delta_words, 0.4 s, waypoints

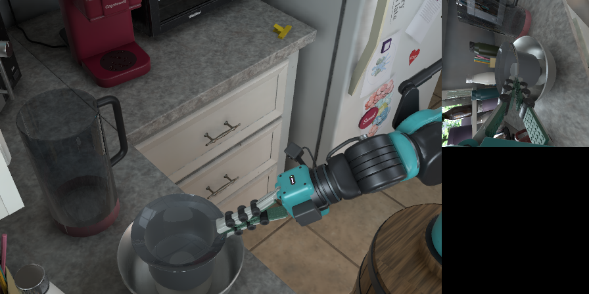R 11 695 515, -86 50 -8, 50 87 5, 2. Camera 1763, 0 70 71, 100 0 0

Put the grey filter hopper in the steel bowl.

R left 1 down 1 open 20
